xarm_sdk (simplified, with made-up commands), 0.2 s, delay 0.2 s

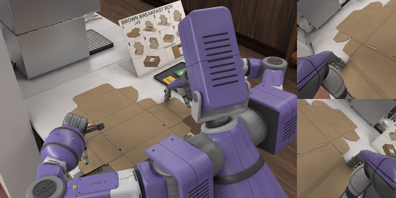R 521 -237 883, -12 -4 -99, 95 27 -13, 96, tips 15 -12 123, 21 106 124, 4 107 125, -13 107 122. L 519 247 883, -12 3 -99, -96 25 13, 96, tips 15 12 123, 21 -106 124, 4 -107 125, -13 -107 122. Base. Camera -320 569 1783, 63 -48 -60, -62 -79 -2
right.set_servo_cartesian([520.8, -237.1, 883.2, -172.8, 0.4, 105.9])
right.set_gripper_position(850)
right.move_thumb(15.0, -12.2, 123.0)
right.move_index(21.1, 106.0, 124.1)
right.move_middle(4.4, 106.7, 125.1)
right.move_ring(-12.5, 106.8, 121.6)
left.set_servo_cartesian([518.8, 246.8, 883.3, 172.7, 0.0, -104.3])
left.set_gripper_position(850)
left.move_thumb(15.0, 12.2, 123.0)
left.move_index(21.0, -106.0, 124.1)
left.move_middle(4.4, -106.8, 125.2)
left.move_ring(-12.5, -106.9, 121.5)
base.move(0.0, 0.0, 0.0)

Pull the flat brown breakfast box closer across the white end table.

right.set_servo_cartesian([529.3, -222.2, 909.9, -172.9, -0.3, 111.1])
right.set_gripper_position(829)
right.move_thumb(15.2, -5.6, 124.5)
right.move_index(21.0, 98.6, 126.1)
right.move_middle(4.4, 105.7, 125.1)
right.move_ring(-12.5, 98.6, 121.7)
left.set_servo_cartesian([538.8, 245.0, 909.5, 175.6, -1.8, -108.8])
left.set_gripper_position(725)
left.move_thumb(15.0, -3.0, 124.6)
left.move_index(20.9, -89.6, 125.4)
left.move_middle(4.4, -105.8, 125.2)
left.move_ring(-12.5, -90.9, 121.6)
base.move(0.0, -0.3, 0.0)
